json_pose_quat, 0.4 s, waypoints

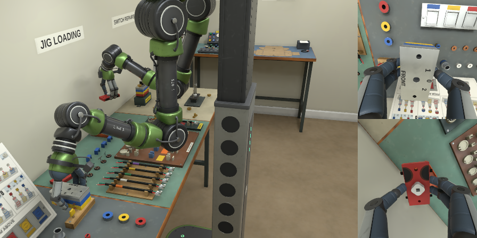R 572 -249 178, 0 0 -100, -88 47 0, 42, tips 0 -29 145, 12 30 147, -12 30 147. L 257 532 177, 0 -2 -100, 0 100 -2, 42, tips 0 29 145, 12 -30 147, -12 -30 147. Base. Camera -265 1124 743, 29 -86 -41, -95 -31 -2
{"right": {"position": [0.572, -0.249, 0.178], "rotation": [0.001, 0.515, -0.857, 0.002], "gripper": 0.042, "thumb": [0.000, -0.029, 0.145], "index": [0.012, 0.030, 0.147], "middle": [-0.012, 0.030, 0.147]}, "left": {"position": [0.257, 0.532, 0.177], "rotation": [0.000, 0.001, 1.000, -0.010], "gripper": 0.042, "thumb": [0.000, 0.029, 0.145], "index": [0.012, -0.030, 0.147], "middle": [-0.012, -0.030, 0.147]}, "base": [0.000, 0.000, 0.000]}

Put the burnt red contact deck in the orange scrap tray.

{"right": {"position": [0.571, -0.250, 0.179], "rotation": [0.000, 0.515, -0.857, 0.001], "gripper": 0.027, "thumb": [0.000, -0.014, 0.141], "index": [0.012, 0.016, 0.143], "middle": [-0.012, 0.016, 0.143]}, "left": {"position": [0.257, 0.531, 0.178], "rotation": [0.001, 0.001, 1.000, -0.009], "gripper": 0.028, "thumb": [0.000, 0.008, 0.138], "index": [0.012, -0.012, 0.142], "middle": [-0.012, -0.012, 0.142]}, "base": [0.013, 0.062, 0.000]}
